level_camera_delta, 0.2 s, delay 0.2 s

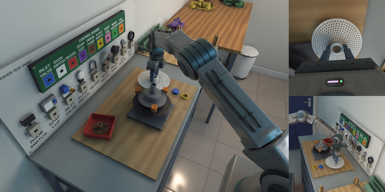R 76 624 803, 0 100 1, 44 0 90, 43. Base. Camera 1527, 3 69 72, 100 -4 0

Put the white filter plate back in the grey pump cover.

R496410449500500500490 B500500500
